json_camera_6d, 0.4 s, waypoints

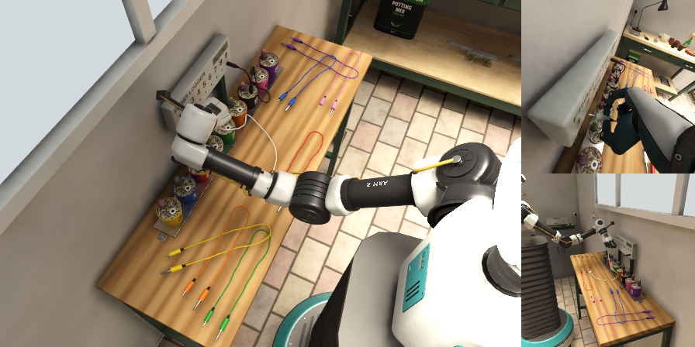R -153 -136 1101, -28 32 90, 50 -75 43, 0, tips 18 35 107, 25 54 108, 6 45 63, -10 44 55, -22 42 50. Base. Camera 1064, -1 -51 -86
{"arm": {"position": [-0.153, -0.136, 1.101], "rotation": [-0.816, -0.575, -0.053, 0.502, -0.753, 0.426], "gripper": 0.000, "thumb": [0.018, 0.035, 0.107], "index": [0.025, 0.054, 0.108], "middle": [0.006, 0.045, 0.063], "ring": [-0.010, 0.044, 0.055], "little": [-0.022, 0.042, 0.050]}, "base": [0.000, 0.000, 0.000]}

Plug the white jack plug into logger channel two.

{"arm": {"position": [-0.150, -0.138, 1.111], "rotation": [-0.800, -0.598, -0.055, 0.531, -0.747, 0.399], "gripper": 0.000, "thumb": [0.022, 0.045, 0.101], "index": [0.021, 0.045, 0.103], "middle": [0.006, 0.045, 0.063], "ring": [-0.011, 0.044, 0.055], "little": [-0.021, 0.041, 0.052]}, "base": [0.000, 0.000, 0.000]}
